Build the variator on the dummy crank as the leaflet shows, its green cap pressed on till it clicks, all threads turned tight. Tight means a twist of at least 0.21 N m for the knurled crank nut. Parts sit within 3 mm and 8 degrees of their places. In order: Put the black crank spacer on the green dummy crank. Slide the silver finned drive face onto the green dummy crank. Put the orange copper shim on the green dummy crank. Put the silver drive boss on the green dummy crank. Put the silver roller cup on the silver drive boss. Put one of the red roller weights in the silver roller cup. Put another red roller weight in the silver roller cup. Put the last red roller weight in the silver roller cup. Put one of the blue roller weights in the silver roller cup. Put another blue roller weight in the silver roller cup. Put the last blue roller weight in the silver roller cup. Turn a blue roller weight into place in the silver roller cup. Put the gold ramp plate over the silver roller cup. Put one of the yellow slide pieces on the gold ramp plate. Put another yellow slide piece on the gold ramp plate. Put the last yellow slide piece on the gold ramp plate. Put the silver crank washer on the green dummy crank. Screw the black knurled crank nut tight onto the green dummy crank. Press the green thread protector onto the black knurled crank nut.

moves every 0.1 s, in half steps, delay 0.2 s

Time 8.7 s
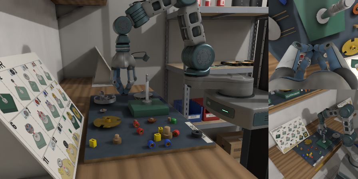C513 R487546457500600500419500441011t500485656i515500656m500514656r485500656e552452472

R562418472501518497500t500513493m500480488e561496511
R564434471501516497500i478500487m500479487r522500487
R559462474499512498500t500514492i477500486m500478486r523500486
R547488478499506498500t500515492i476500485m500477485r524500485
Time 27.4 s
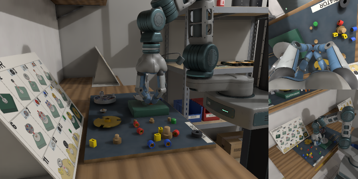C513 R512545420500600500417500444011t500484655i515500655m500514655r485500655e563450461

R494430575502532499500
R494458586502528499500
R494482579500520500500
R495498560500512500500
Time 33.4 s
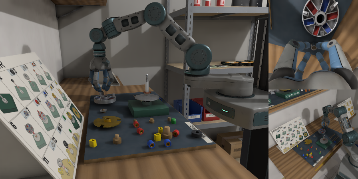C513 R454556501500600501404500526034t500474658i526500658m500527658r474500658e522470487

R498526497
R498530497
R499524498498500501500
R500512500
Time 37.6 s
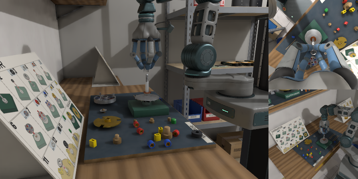C513 R509522447500600500403500475016t500485657i517500657m500519658r483500657e576451474

R500500500
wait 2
R503504501498500501500
R503512501498500504500
R503524501e504500511
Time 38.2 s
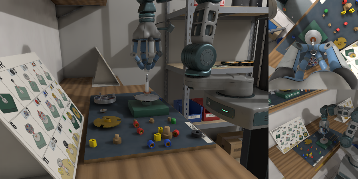C513 R510522447500600500403500475016t500485657i517500657m500519658r483500657e576451474

R502536499t500509495i485501492m500484491
R500550500
R500558500
R501558502
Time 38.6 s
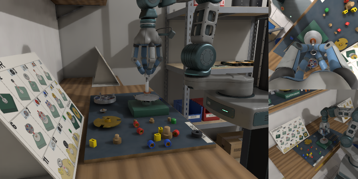C513 R510528447498600499403498475016t500484657i517500657m500519657r483500657e577451475

R501554502
R500538500
R500522500
R500510500
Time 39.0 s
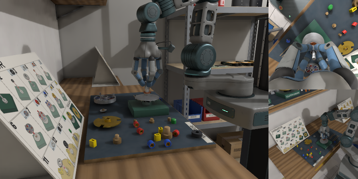C513 R510539447499600499403498475016t500484657i517500657m500519657r483500657e574450474

hold
hold
hold
R500496500t500505498i493500496m500492496r507500496
R500492500t500499500i501500500m500499500r501500500
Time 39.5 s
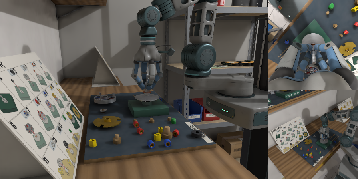C513 R510542447498600499403498475016t500484657i517500657m500519657r483500657e573450474

R500482500t500498500i502500500m500502500r498500500
R500468500t500496500i504500500m500504500r496500500
R500444500t500489500i510500500m500510500r490500500
R495428503t500477500i522500500m500523500r477500500
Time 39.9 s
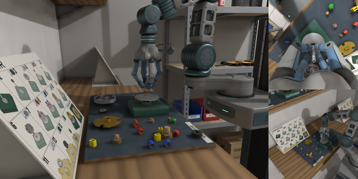C513 R510540447498600499403498475019t500482657i519500658m500520658r481500658e574450474

R470450520t500469500i531500500m500531500r469500500
R439486539t500465500i537500500m500537500r463500500
R418522551t500471500i530500500m500528500r470500500
R413542557r481500499
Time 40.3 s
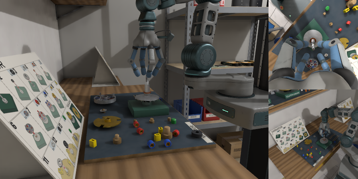C513 R509529447498600499403498475048t500467658i532500658m500534658r468500658e575451475

R411550558502500499500i509500499m500508499
R411552558
R410554556
R413554557501500502500
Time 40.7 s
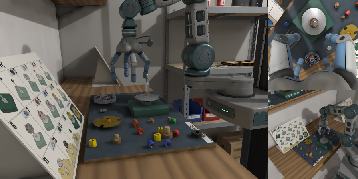C513 R492534458499600499403499475113t500434658i565500658m500565658r435500658e558451473

R414552556
R420550550
R437544538501500502500
R458536526
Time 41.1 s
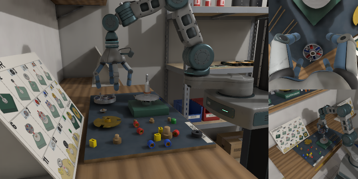C513 R474545470501600499403501475116t500432658i567500657m500567657r433500657e539457476

R476526514
R490516506
hold
hold
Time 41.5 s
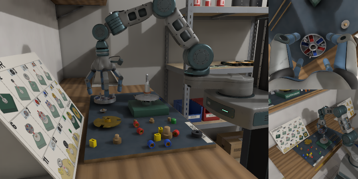C513 R461554478501600499403501474116t500432658i567500657m500567657r433500657e528463478

R500500500
hold
hold
R502518499
R502534499
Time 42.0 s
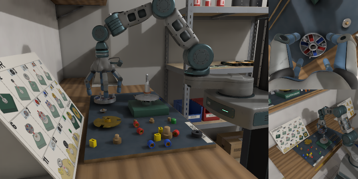C513 R461555478500600500403500474116t500432658i567500657m500567657r433500657e528464478

R500538500
R500532500
R501520502
hold
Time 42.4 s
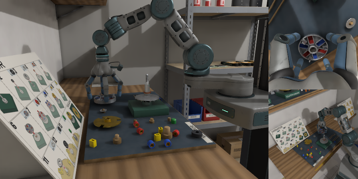C513 R461561478500600500403500474116t500432658i567500657m500567657r433500657e526465478

hold
hold
Rt500505500i495500500m500495500r506500500
hold
Ri494500500m500494500
